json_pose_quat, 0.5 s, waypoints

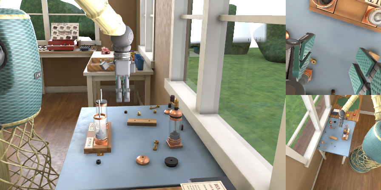R 596 -135 1001, 0 1 -100, -15 99 1, 70. Base. Camera 711 -1111 1310, -3 95 -30, 100 4 1
{"arm": {"position": [0.596, -0.135, 1.001], "rotation": [0.001, 0.076, -0.997, -0.003], "gripper": 0.070}, "base": [0.000, 0.000, 0.000]}

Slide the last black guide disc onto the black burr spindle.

{"arm": {"position": [0.731, -0.256, 0.910], "rotation": [-0.001, 0.143, -0.990, -0.003]}}
